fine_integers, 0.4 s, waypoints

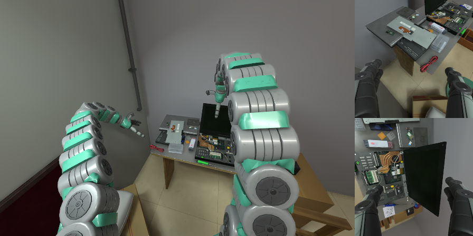R 667 -513 328, 33 -23 -92, 76 -51 40, 126, tips 0 -74 145, 12 73 147, -12 73 147. L 808 -11 161, 7 -70 -71, -99 -10 0, 126, tips 0 75 145, 12 -74 147, -12 -74 147. Camera 34 -28 750, 79 -26 -56, -32 -95 0
66733,-51329,32778,24382,12941,2653,12610,0,-7380,14526,1152,7271,14685,-1152,7271,14676,80756,-1124,16081,18633,-16778,7679,12610,0,7526,14544,1152,-7399,14658,-1151,-7400,14658

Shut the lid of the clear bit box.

done
